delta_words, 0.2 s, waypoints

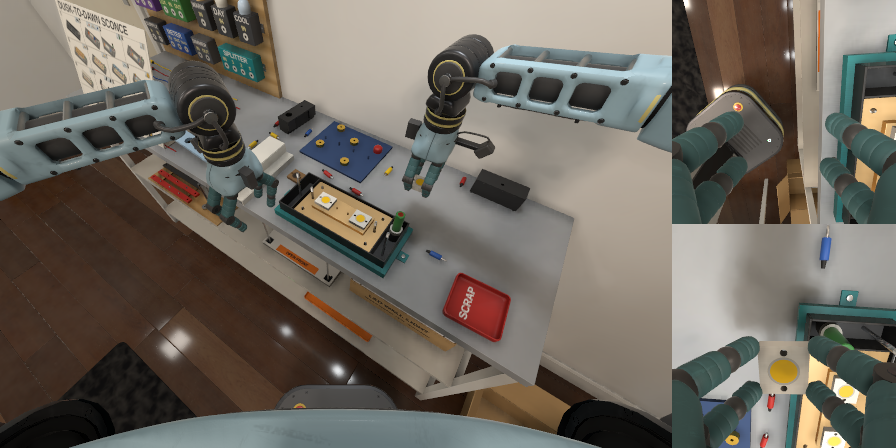R 174 412 394, 1 100 0, -50 0 -86, 32, tips 19 -24 131, 19 24 131, -19 24 130, -19 -24 131. L -163 414 323, 1 100 1, 62 -1 78, 55, tips 18 36 131, 19 -36 131, -19 -35 131, -19 35 131. Base. Head 0 55. Camera 1365, 0 82 57, 100 0 0

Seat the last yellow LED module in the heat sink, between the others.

R left 130 up 5 cw 2 close 14t500504499i500493498m500493499r500507498 L left 3 near 2 tipnear 1 open 1t500500500i500499500m500499500r500500500 B500500500
